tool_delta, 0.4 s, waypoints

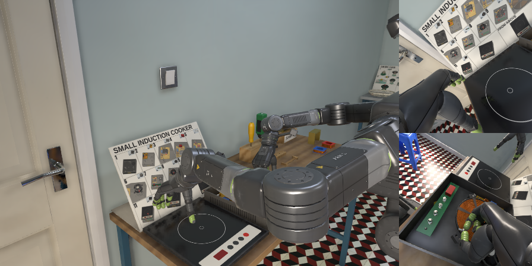R 269 548 1032, 24 97 -6, -68 13 -72, 0, tips 18 35 106, 19 54 108, 7 44 67, -10 41 60, -22 40 55. L -71 493 750, 0 100 0, 70 0 -71, 96, tips 15 12 123, 21 -106 124, 4 -106 125, -13 -107 122, -28 -104 102. Base. Camera 627, -1 32 95, 100 2 0

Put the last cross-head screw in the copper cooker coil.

R501496498505482528500t500502499i500498499m500500500r500500500l501500500 L500500500500500500500
